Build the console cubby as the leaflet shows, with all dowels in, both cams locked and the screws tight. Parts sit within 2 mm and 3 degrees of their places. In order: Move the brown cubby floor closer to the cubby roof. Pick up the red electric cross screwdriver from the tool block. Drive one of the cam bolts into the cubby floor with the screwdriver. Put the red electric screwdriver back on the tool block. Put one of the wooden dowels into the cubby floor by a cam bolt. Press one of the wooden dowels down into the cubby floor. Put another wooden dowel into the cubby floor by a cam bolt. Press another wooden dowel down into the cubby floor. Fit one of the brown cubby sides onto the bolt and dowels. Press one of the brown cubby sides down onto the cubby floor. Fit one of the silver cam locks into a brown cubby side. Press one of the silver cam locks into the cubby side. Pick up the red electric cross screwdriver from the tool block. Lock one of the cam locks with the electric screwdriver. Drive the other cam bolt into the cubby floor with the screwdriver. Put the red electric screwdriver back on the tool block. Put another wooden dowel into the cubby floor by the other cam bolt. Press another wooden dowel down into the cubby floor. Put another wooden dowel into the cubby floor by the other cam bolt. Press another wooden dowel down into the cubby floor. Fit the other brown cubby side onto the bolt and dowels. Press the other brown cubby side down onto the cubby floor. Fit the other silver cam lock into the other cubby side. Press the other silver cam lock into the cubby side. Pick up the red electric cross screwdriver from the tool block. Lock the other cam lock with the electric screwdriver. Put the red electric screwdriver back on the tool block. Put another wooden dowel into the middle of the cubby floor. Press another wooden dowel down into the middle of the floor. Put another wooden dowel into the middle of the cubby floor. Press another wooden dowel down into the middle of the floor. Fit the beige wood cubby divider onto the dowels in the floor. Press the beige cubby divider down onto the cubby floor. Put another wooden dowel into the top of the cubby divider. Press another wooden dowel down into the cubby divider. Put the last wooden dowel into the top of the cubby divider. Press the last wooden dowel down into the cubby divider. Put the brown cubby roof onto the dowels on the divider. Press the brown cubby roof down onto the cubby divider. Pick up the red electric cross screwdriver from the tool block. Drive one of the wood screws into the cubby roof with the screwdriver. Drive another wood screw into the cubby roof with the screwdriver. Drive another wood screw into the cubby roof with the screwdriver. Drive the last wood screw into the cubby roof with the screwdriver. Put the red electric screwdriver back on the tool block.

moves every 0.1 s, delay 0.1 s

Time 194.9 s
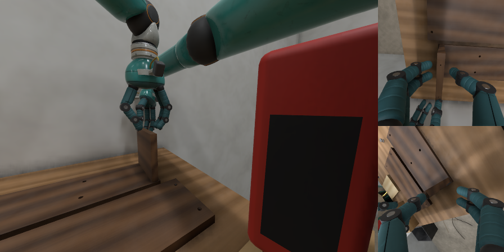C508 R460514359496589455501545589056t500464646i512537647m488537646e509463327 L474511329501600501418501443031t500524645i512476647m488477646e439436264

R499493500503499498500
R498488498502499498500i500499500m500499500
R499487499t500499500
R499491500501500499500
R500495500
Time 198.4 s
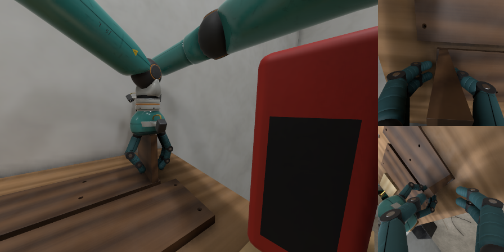C508 R462515356499590457502543590055t500463646i512536647m488536646e516458330 L474539330501600501418501443031t500524645i512476647m488477646e440452269

R500497498 L501501494
R500495499 L501497496
R500494500t500499500 L501493498
R500492500t500497500 L500484499
R500491500 L500473500
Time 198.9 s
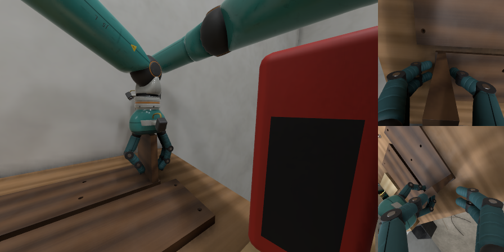C508 R462513356499591458502542591051t500467646i512536647m488536646e517456330 L475538328501600501418501443031t500524645i512476647m488477646e439449268

R500489500 L500466500
R500486500 L500463499
R500485500 L500463500
R500487499 L500465500
R500490499 L500471500
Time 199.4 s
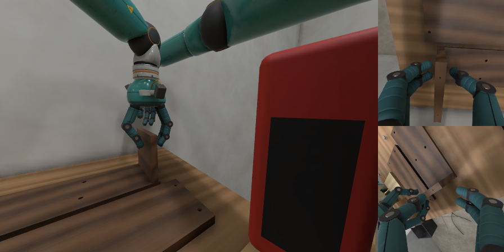C508 R462506356499591458502542591054t500464646i512536647m488536646e517454329 L475520328501600501418501443031t500524645i512476647m488477646e438440265

R500492500 L500481500
R500495500 L500490500
hold
hold
hold
